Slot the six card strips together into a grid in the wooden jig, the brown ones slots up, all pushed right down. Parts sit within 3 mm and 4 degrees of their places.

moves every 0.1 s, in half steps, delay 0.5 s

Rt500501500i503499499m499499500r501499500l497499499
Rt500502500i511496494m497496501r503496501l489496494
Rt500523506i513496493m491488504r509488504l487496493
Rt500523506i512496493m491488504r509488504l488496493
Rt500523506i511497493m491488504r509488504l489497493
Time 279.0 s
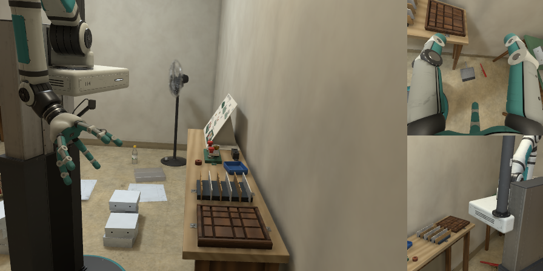C516 R431581452571564471440535428158t500410647i585472647m553573647r447573647l415472647e386440470

Rt500524503i510497493m491488503r509488503l490497493
Rt500524501i509497493m491488502r509488502l491497493
Rt500524500i508497493m491488501r509488501l492497493
Rt500523497i507498494m491488500r509488500l493498494
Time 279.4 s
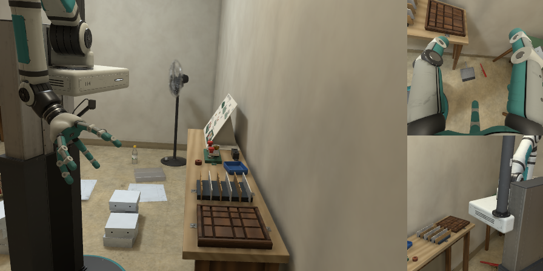C516 R431581452571564471440534428138t500427651i597468641m546564650r454564650l403468641e386440470

Rt500523495m491488500r509488500
Rt500523494m492488500r508488500
Rt500517495m493490499r507490499
Rm493490499r507490499
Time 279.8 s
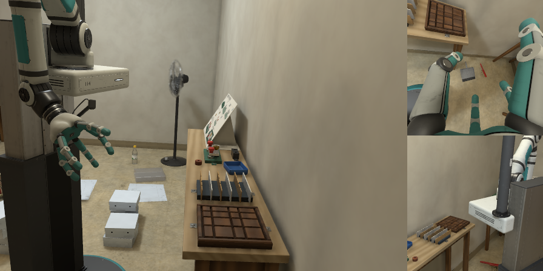C516 R431581452571564471440534428097t500455654i607465633m536550652r464550652l393465633e386440470

Rm493490499r507490499
Rm494492499r506492499 B504502500
Rm494492499r506492499 B515506500
R504500502m494491499r506491499 B527510500
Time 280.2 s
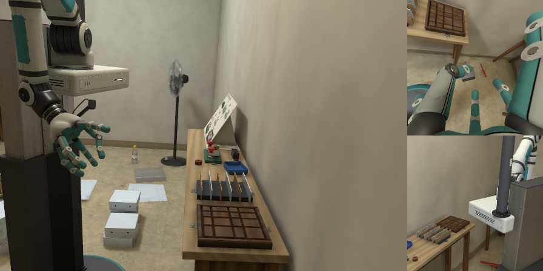C516 R431581452571564471440534428057t500482648i612464629m527537652r473537652l388464629e386440470

Rm494492498r506492498 B535513499
Rm494491498r506491498 B536513499
Rm493491497r507491497 B529511500
Rm494492497r506492497 B517506500
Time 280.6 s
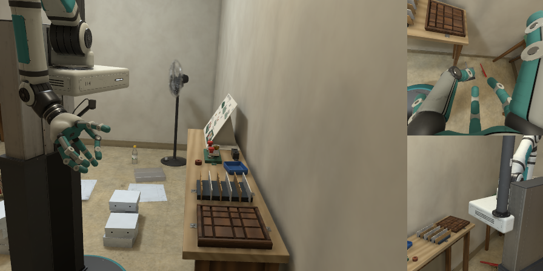C516 R432581453572563471440535428039t500485647i612464629m520527651r480527651l388464629e389440470

R490496501
hold
Rm499498499r501498499
hold
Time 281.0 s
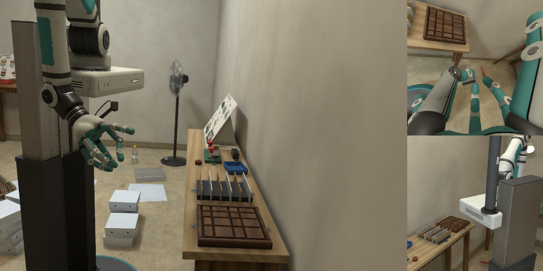C516 R450582453571564471440534428022t500485647i612464629m513517649r487517649l388464629e404440471

hold
hold
hold
hold
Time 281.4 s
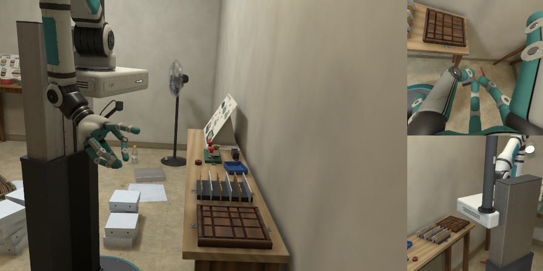C516 R449581453572564471440535428014t500485647i612464629m509512647r491512647l388464629e405440471

R503494503503500497500
R504492504506500497500
R503494503
hold
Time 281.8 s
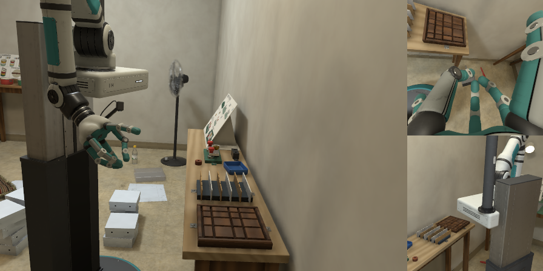C516 R450581453571564471440534428013t500486647i612464629m509511647r491511647l388464629e405440471

hold
hold
R515490505504496496500
R538482511512490492500
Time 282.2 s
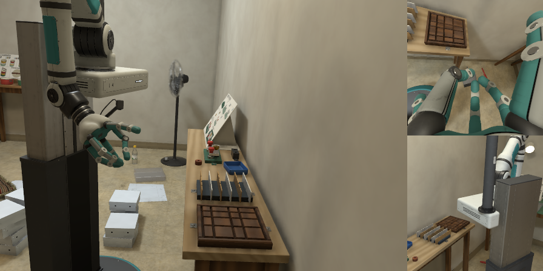C516 R451580453572564473440537429013t500486647i612464629m509511647r491511647l388464629e405439472

R563470521522484491500
R581460535529476490500
R584456545536472494500
R581456553538472500500
R574458560538474509500
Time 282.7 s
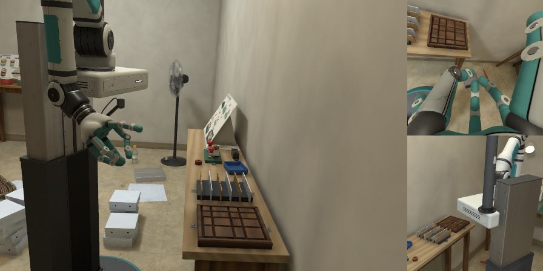C516 R454578454575562478444542428013t500486647i612464629m509511647r491511647l388464629e407438473

R567460564539474516500
R558462566536478524500
R551464567533480533500
R545466567528484537500
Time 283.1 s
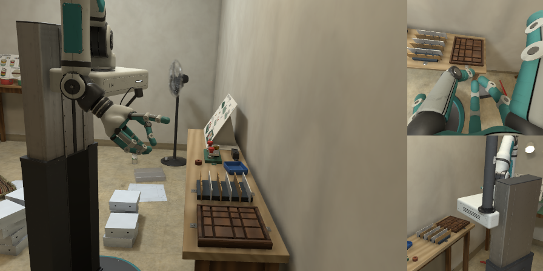C516 R472570464578562508459561432013t500486647i612464629m509511647r491511647l388464629e418432481

R541468565524490541500
R536468562518496546500
R533468559509500549500
R532468558504506548500
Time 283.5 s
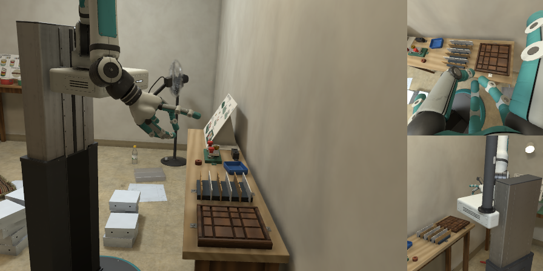C516 R485562479563568537457570443013t500486647i612464629m509511647r491511647l388464629e427426493

R532468558498512548500
R534468558494520544500
R536468560490524539500
R531470564487528536500
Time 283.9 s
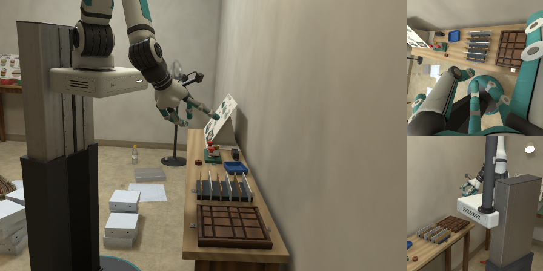C516 R493556493536579549437559450013t500486647i612464629m509511647r491511647l388464629e432422505

R531470566486532532500
R528472572485536528500
R525476575486538523500
R517482569492536518500
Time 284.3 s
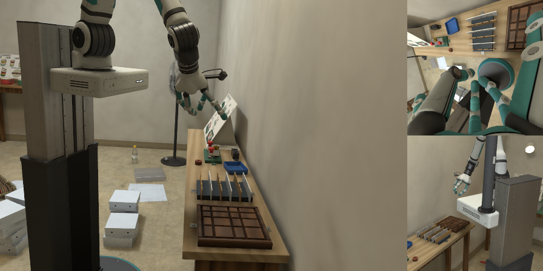C516 R500549506513590543415532458013t500486647i612464629m509511647r491511647l388464629e433419517

R510488556495530513500
R505492538497520508500
R500496524500512506500
R498498510
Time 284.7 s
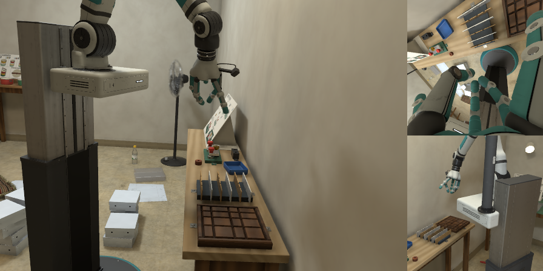C516 R507544521502595530403508479013t500486647i612464629m509511647r491511647l388464629e432418525

R496498501501502501500
R496498498
hold
hold
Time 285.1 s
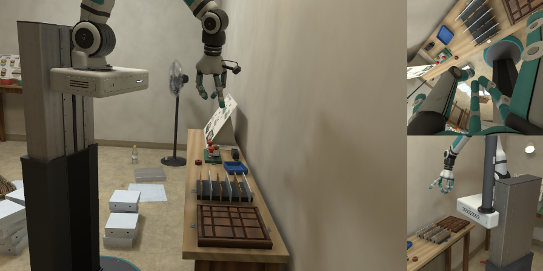C516 R509543531499596527400500495013t500486647i612464629m509511647r491511647l388464629e432418529

hold
hold
R494496497
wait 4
R497504497
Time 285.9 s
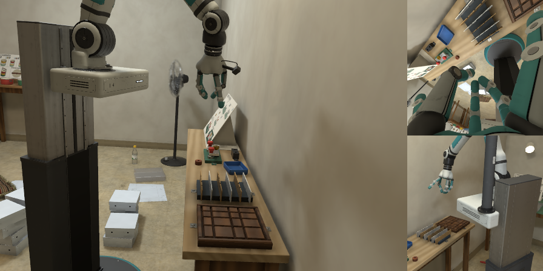C516 R509543531498596528400499496013t500486647i612464629m509511647r491511647l388464629e432418529

R497510497e500512500
R496520498e497522500
R497526500e496530501
R497534500e499536501
R499542499e500542500
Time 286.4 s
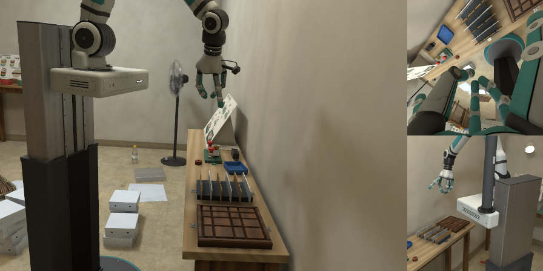C516 R509543531498596528400500496013t500486647i612464629m509511647r491511647l388464629e432418529

R497548497e504544499
R497548497e504542499
R496542498e500540500
R496542498e500542500
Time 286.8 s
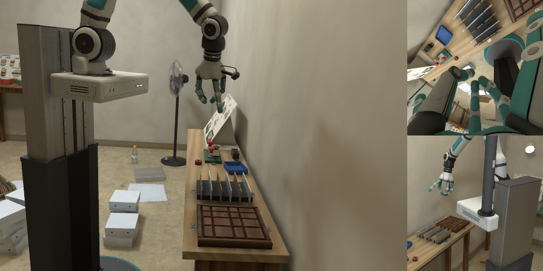C516 R509549531498596528400500496013t500486647i612464629m509511647r491511647l388464629e432424529

R497542500e500542500
R497540500e500542500
R499536499e497540500
R497538497e497540500
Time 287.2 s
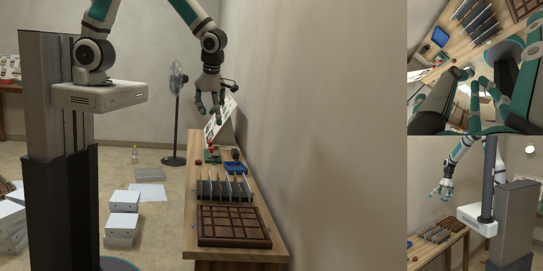C516 R509560531498596528400499496013t500486647i612464629m509511647r491511647l388464629e433433528

R496538498e497540500
R496540498e500540500
R497540500e500540500
R499538499e499540501
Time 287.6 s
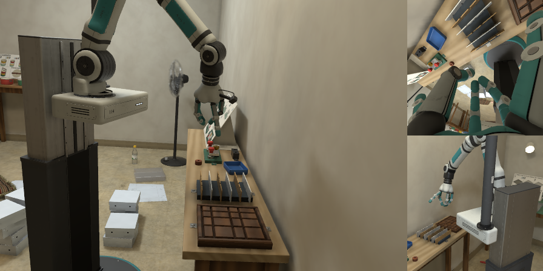C516 R509569531498596528400499496013t500486647i612464629m509511647r491511647l388464629e433443528

R499538499e499542501
R497542497e500542500
R496540498e499542501
R496540498e497542500
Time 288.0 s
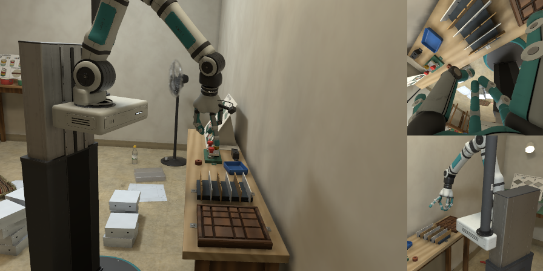C516 R509578531498596528400499496013t500486647i612464629m509511647r491511647l388464629e433452528

R497540500e499542501
R499540499e500542500
R499538499e499542501
R496540498e499542501
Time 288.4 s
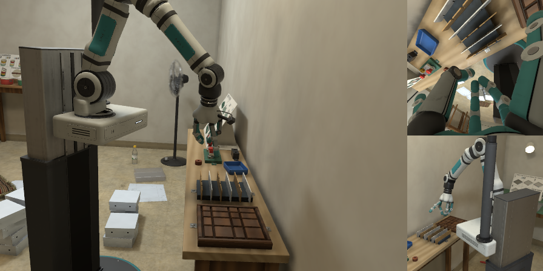C516 R509587531498596528400499496013t500486647i612464629m509511647r491511647l388464629e433461528

R496540498e500542500
R499540499e500540500
R499538499e500540500
R497538500e499540501
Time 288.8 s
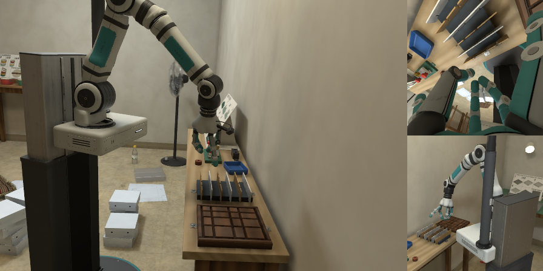C516 R509596531498596528400499496013t500486647i612464629m509511647r491511647l388464629e433470529

R497538500e497540500
R499534499e496540501
R497526497e491536502
R497516497e493524501
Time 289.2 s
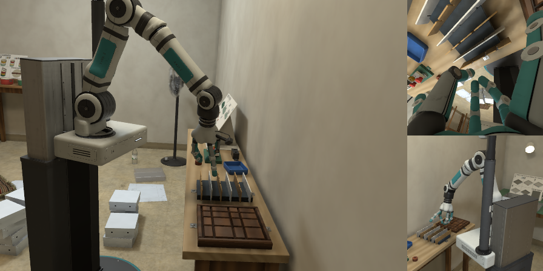C516 R509605531498596528400499496013t500486647i612464629m509511647r491511647l388464629e433479528

R497508500e499512501
hold
hold
hold
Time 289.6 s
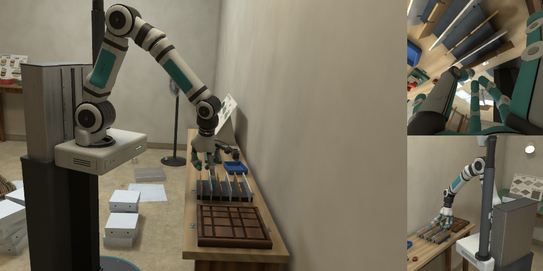C516 R509613531498596528400499496013t500486647i612464629m509511647r491511647l388464629e432488529

R497492497
R499486499
R497504500
R496526501
R497534500
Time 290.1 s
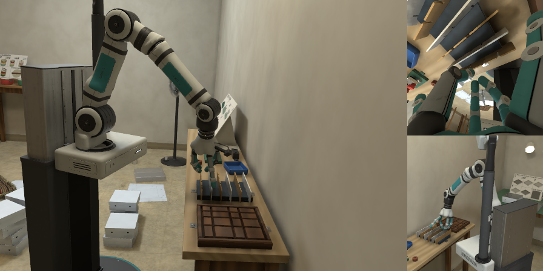C516 R508614531498596528400499496013t500486647i612464629m509511647r491511647l388464629e432489529

R499530499500500497500
R499522499
R497512500
R497504500
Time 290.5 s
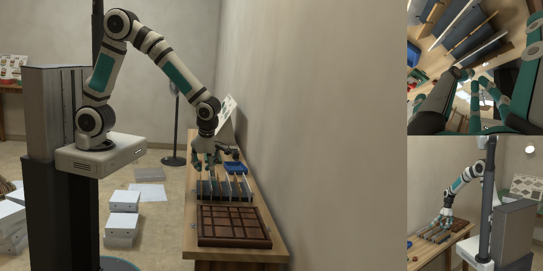C516 R508614531498596528400499496013t500486647i612464629m509511647r491511647l388464629e433490529

hold
hold
R497512497
R496524498
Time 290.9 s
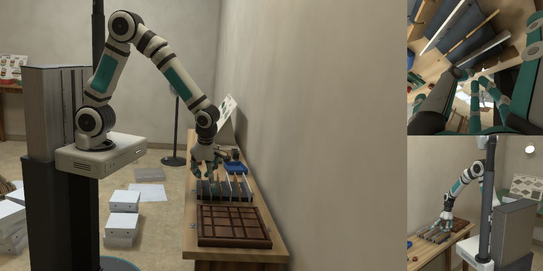C516 R509620531499596528400500496013t500486647i612464629m509511647r491511647l388464629e436491528

R497526500
R497522500500500500500
R499514499
R499508499
